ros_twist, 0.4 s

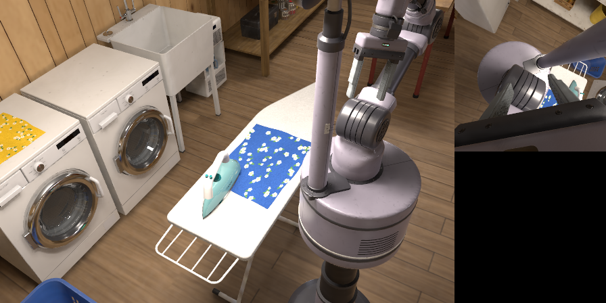R 14 16 1502, -21 25 -95, 14 96 22, 70. Camera -761 487 2137, 72 -10 -68, -21 -97 -8

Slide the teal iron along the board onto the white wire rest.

twist: {linear: {x: 0.076, y: 0.048, z: 0.026}, angular: {x: 0.36, y: -0.38, z: -0.43}}
gripper: {position: 0.070}
